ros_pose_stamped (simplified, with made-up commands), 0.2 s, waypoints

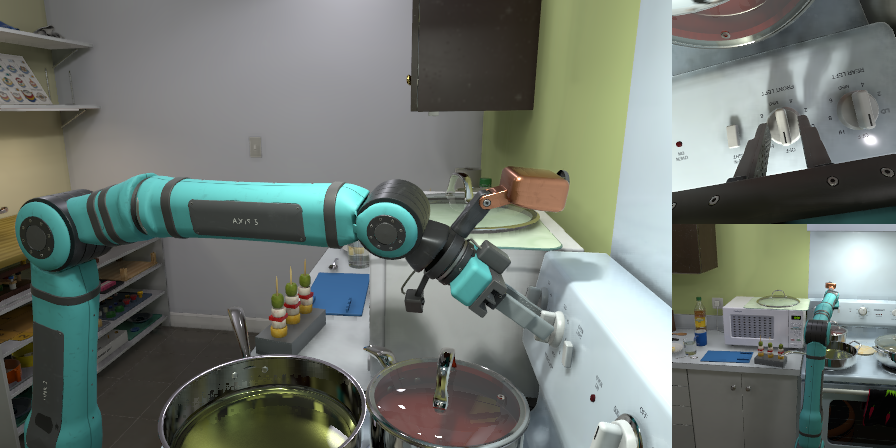R 867 -205 226, 81 -11 -57, 14 99 1, 32. Base. Camera 642 -783 491, -5 97 -23, 100 5 -2
pose: {position: {x: 0.8673, y: -0.2054, z: 0.2264}, orientation: {x: 0.066, y: 0.885, z: -0.030, w: 0.461}}
gripper: {position: 0.0321}
base: {forward: 0.0000, left: 0.0000, turn_left: 0.000}

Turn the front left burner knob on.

pose: {position: {x: 0.8677, y: -0.2049, z: 0.2259}, orientation: {x: 0.065, y: 0.883, z: -0.031, w: 0.464}}
gripper: {position: 0.0001}
base: {forward: 0.0001, left: 0.0002, turn_left: 0.000}
